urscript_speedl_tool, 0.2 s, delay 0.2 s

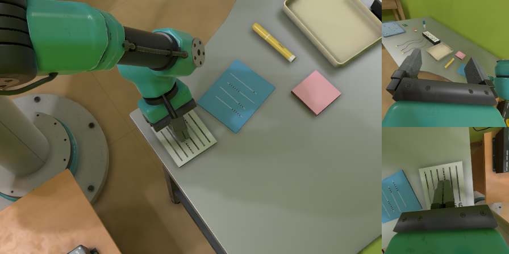R -30 904 328, 32 83 -46, -82 0 -58, 0. L -42 632 668, 97 13 -20, -20 4 -98, 94. Camera 935, -1 94 35, 100 1 0

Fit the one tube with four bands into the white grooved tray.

speedl(in_tool([-0.008, -0.004, 0.004, -0.02, 0.00, 0.04]), a=5) # right
rq_move(254) # right
speedl(in_tool([0.000, 0.000, 0.000, 0.00, 0.00, 0.00]), a=5) # left
rq_move(0) # left
